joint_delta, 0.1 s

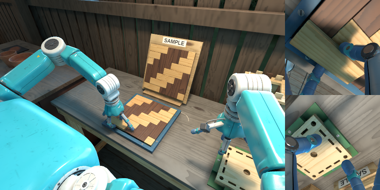R joints 104 103 -82 106 111 -98 21, 392 -468 150, 0 1 -100, 100 8 0, 43, tips 0 -28 123, 93 0 112, 0 28 123, -94 0 110. L joints 118 24 -89 101 -74 73 96, 368 -40 36, 7 0 -100, 100 -2 7, 32, tips 0 22 124, 87 0 116, 0 -24 124, -87 0 116. Torso joints 294. Base. Camera 4 -444 588, 65 46 -60, 55 -83 -4

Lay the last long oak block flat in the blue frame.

R500500500500500500500499t500500500i503500497m500501500r498500498 L520496486532458485547485t500498500i501500500m500504499r500500500 B500500500
